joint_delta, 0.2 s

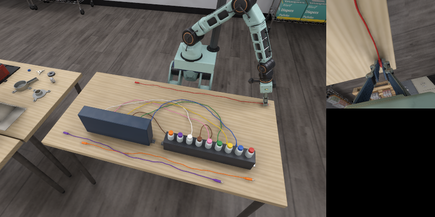R joints -64 41 5 110 17 13 -39, 207 516 23, 0 32 -95, -100 1 0, 11. Torso joints 330. Base. Camera 1171 133 936, -63 -19 -75, -26 96 -3

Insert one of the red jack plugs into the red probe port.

R489486489504503507515490 B500500500
